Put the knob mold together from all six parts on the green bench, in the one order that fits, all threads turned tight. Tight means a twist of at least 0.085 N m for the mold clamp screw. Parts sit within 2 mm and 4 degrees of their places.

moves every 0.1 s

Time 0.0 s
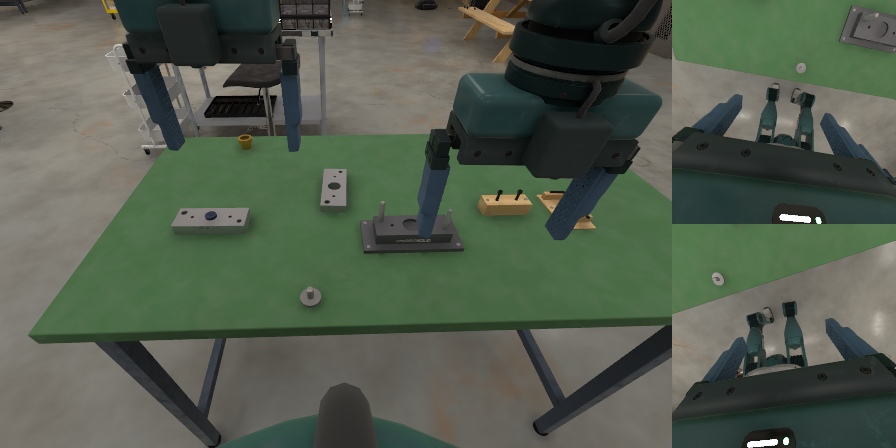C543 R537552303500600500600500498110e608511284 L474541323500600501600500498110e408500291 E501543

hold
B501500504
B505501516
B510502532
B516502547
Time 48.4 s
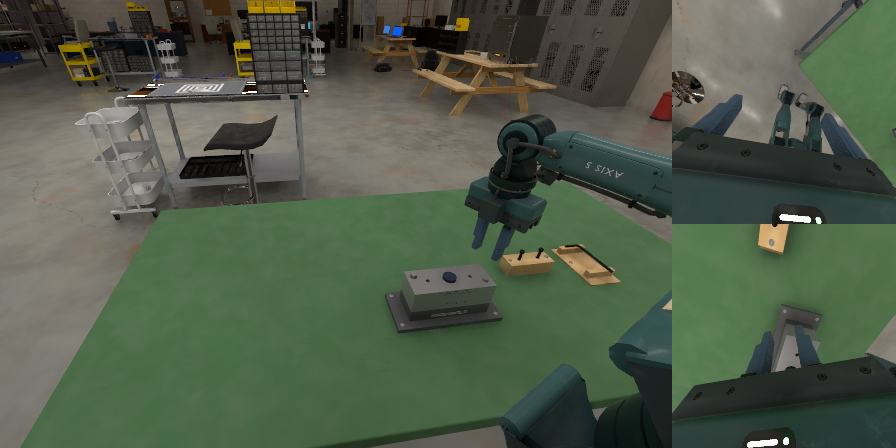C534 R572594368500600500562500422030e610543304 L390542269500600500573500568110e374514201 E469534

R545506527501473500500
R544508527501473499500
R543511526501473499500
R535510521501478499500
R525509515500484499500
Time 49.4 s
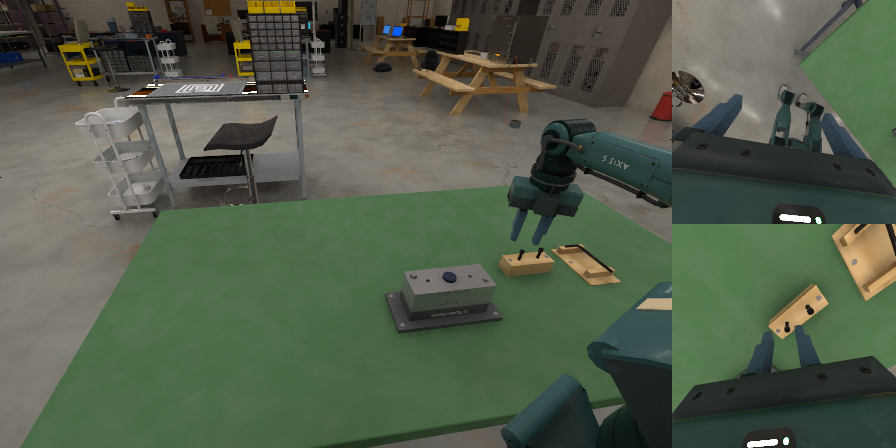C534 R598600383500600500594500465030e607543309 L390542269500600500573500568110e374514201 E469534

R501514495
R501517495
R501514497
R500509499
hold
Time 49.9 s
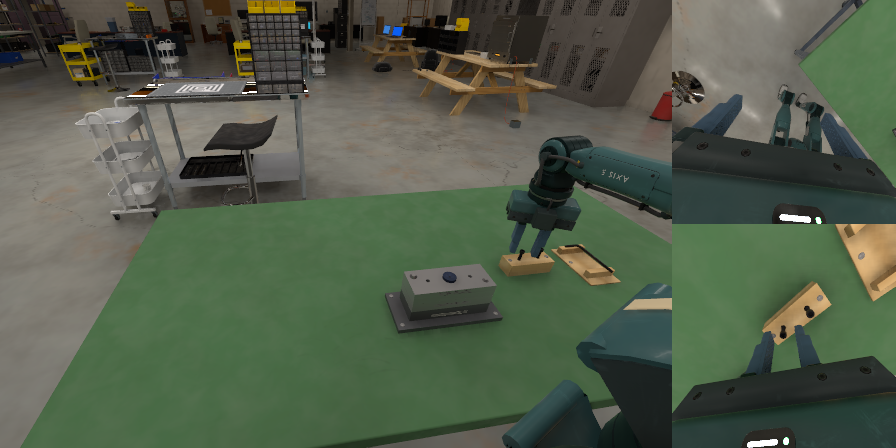C534 R598607381500600500594500465030e608543308 L390542269500600500573500568110e374514201 E469534

hold
R500500500501500500470
hold
R500500500500500500500
hold
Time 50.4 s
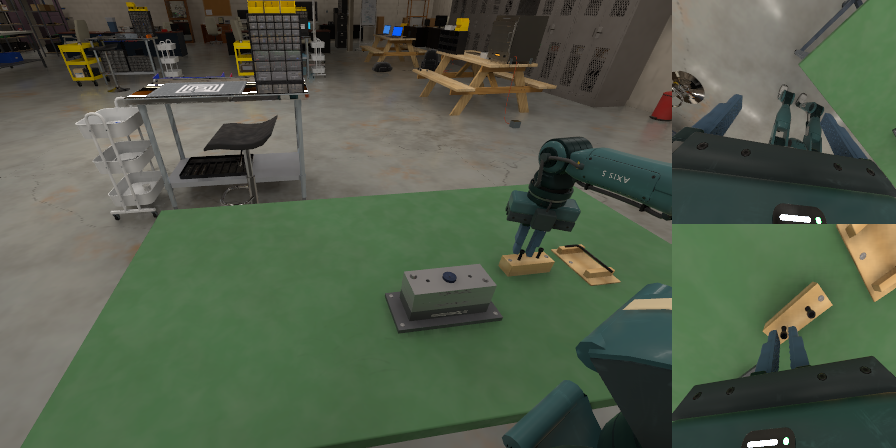C534 R598607382500600500594500465010e608543308 L390542269500600500573500568110e374514201 E469534

R500500500
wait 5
R501500500
hold
hold
hold
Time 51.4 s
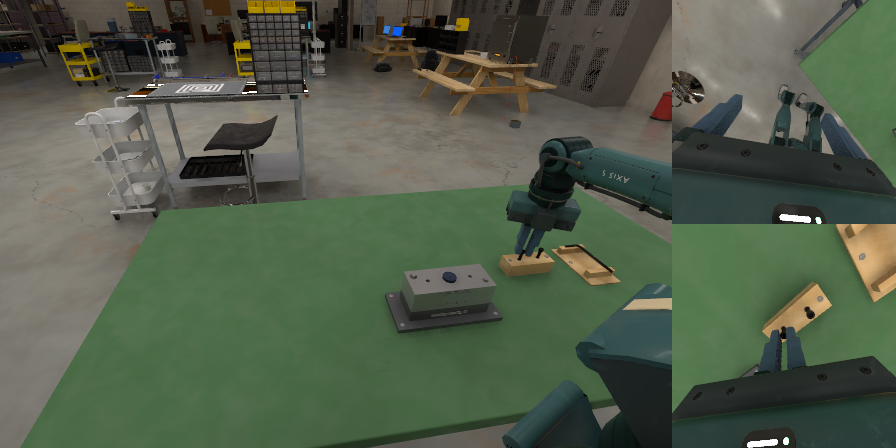C534 R598607382500600500594500465009e608543308 L390542269500600500573500568110e374514201 E469534

R500489500
R500476500
R500464500500497500500
R499458499500494500500
R490457493500489500500
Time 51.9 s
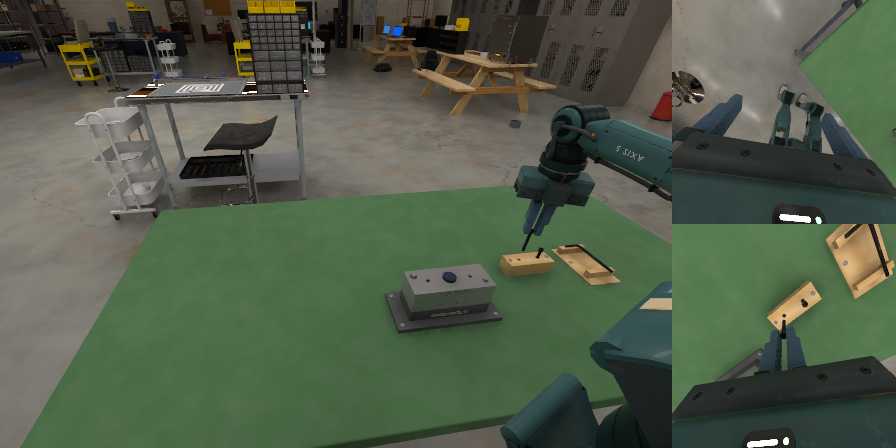C534 R598591381500600501596500471009e608542307 L390542269500600500573500568110e374514201 E469534

R478461486500484500500
R465475478499482500500
R456489472499482500500
R452498468499482500500
R452500467499482501500e503505495 Le500499500
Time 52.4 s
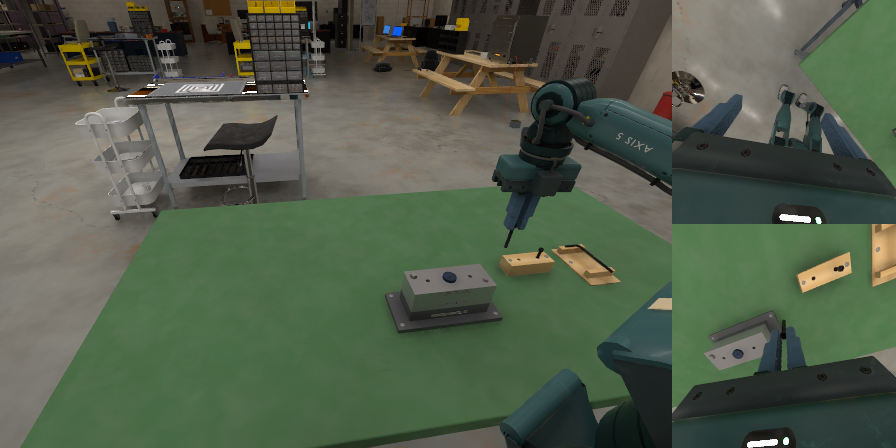C534 R578582368501600501600499503009e611542303 L390542269500600500573500568110e374514201 E469534

R454502469499483501500
R456503472499484501500
R466506477499488500500
R475507484499491501500
R487505491500495501500
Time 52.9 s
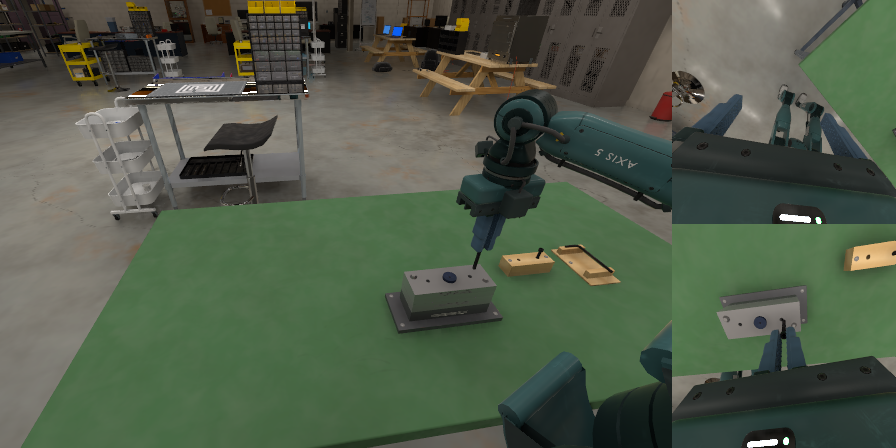C534 R560584357500600500597500525009e611543304 L390542269500600500573500568110e374514201 E469534

hold
hold
hold
hold
R500501500
R500503500
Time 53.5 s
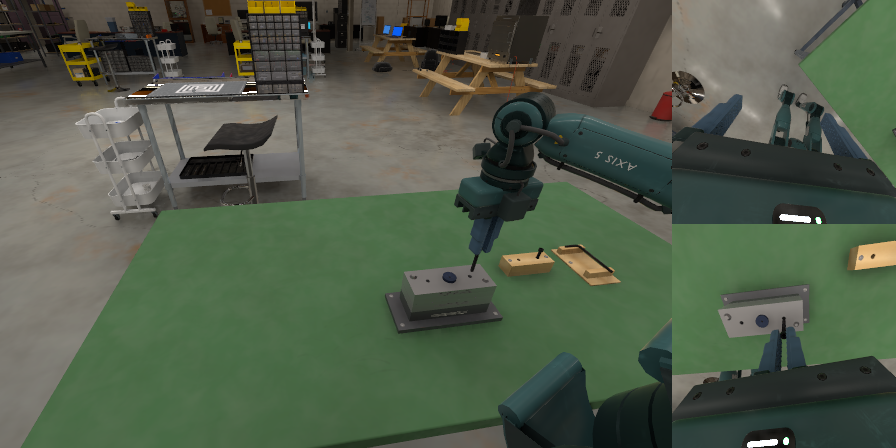C534 R560584356500600500597500525009e611543303 L390542269500600500573500568110e374514201 E469534

R500505500
R500506500
R500506500
R500506500
R500506500
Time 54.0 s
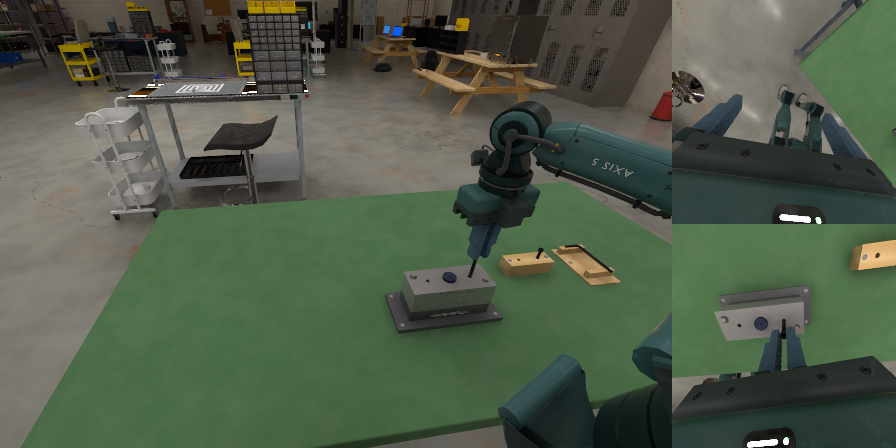C534 R560587356500600500597500525009e611543303 L390542269500600500573500568110e374514201 E469534

R500506500
R500506500
R500506500
R500505500
R500505500
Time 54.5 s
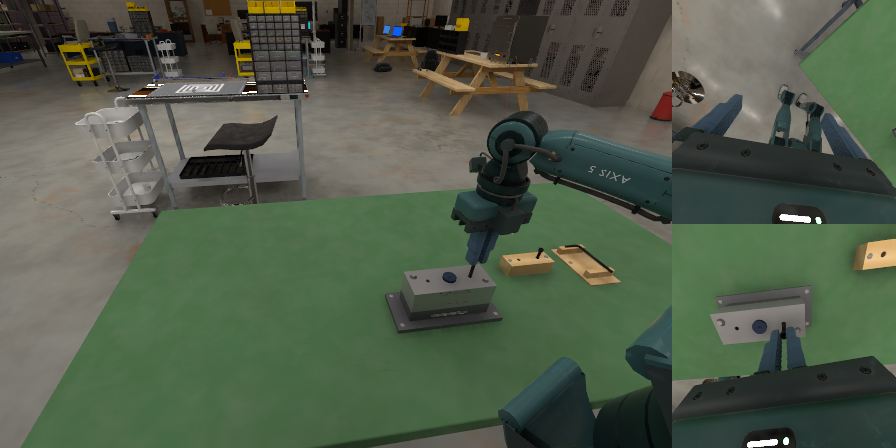C534 R560590356500600500597500525009e611544303 L390542269500600500573500568110e374514201 E469534

R500506500
R500506499
R500506499
R500506500
R500506500
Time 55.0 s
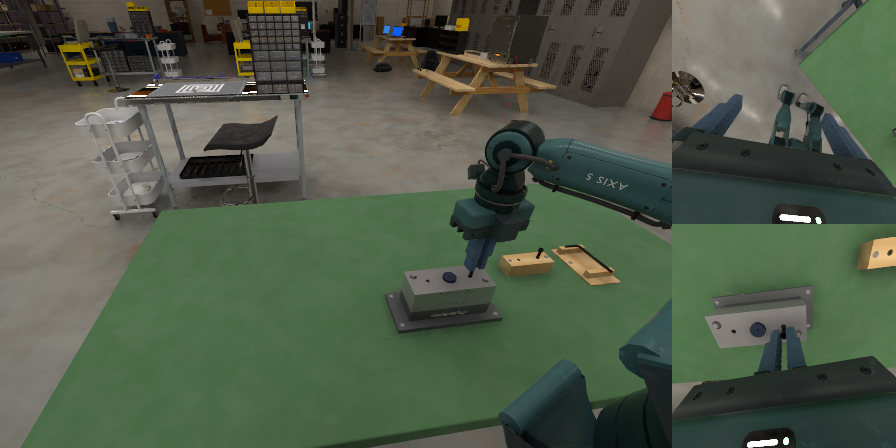C534 R560594356500600500597500525009e611544302 L390542269500600500573500568110e374514201 E469534

R500506500
R500506500
R500506500
R500505500
R500505500
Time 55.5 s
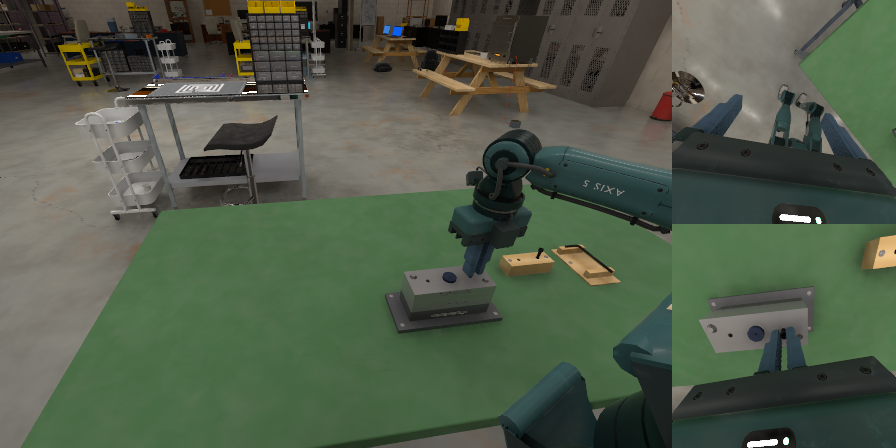C534 R560597356500600500597500525009e611544302 L390542269500600500573500568110e374514201 E469534

R500506500
R500506500
R500505500
hold
hold
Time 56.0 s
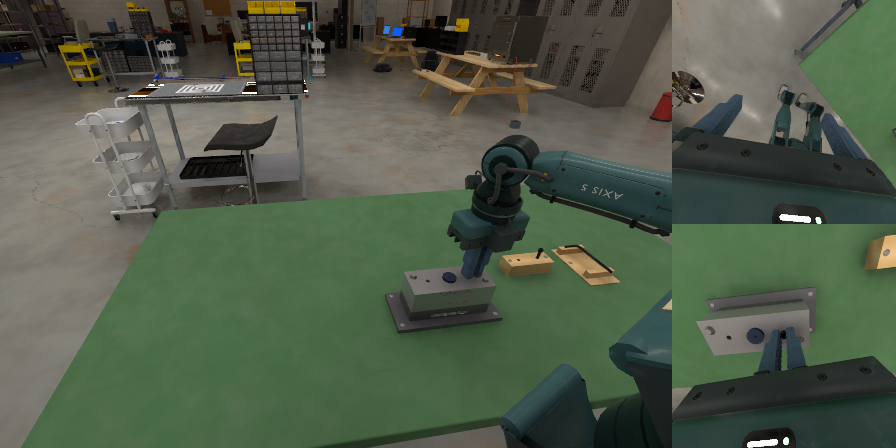C534 R560598356500600501597500526009e611544302 L390542269500600500573500568110e374514201 E469534

R500504500500522500500
R500504500499543500500
R500504500499552500500
R500504500499554500500
R500504500499554500500
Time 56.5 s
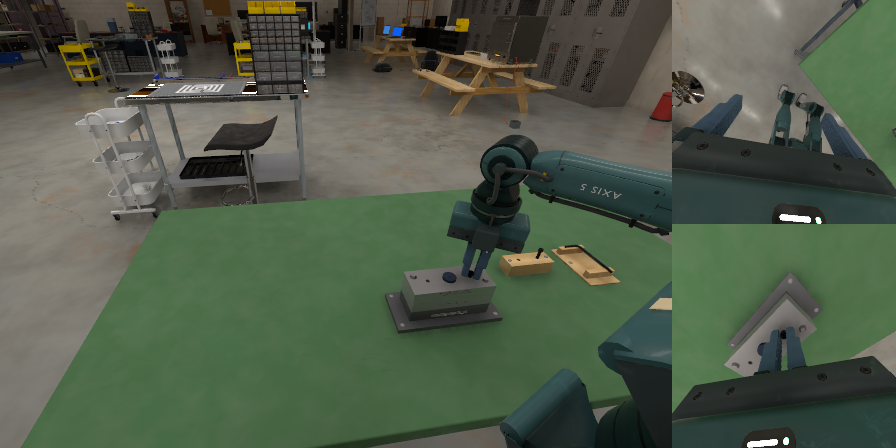C534 R560598357500600501587500450009e611544303 L390542269500600500573500568110e374514201 E469534

R500504500499553500500
R500504500499554500500
R500504500499554500500
R500504500499554500500
R500504500499553500500e500503501
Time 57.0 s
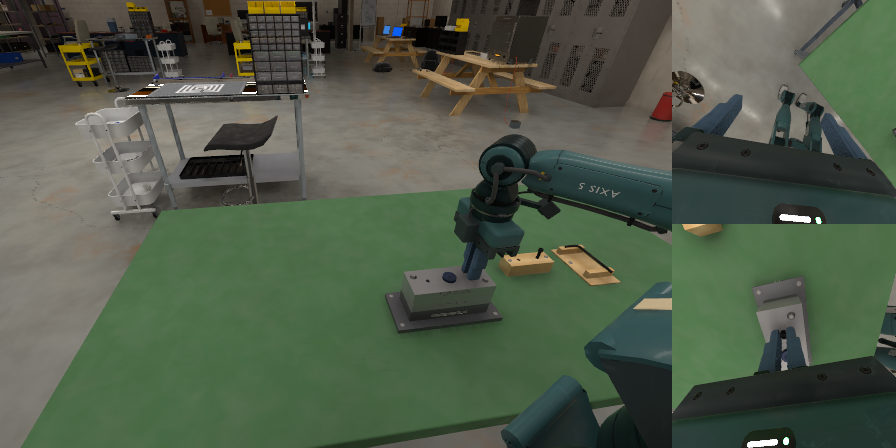C534 R559598357501600500508500400009e611543303 L390542269500600500573500568110e374514201 E469534

R500504500499554500500e500503500
R500503500499554500500e500501500
R500503500500554500500
R500503500500554500500
R500503500499554500500
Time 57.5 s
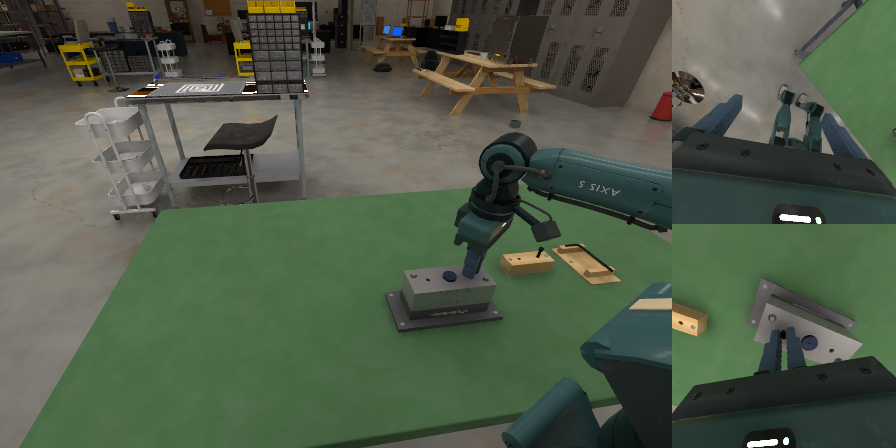C534 R559598357501600500429501430009e611543303 L390541269500600500573500568110e374513201 E469534

R500503500499554500500
R500503500499553500500
R500503500499554500500
R500503500499555500500
R500503500500554500500
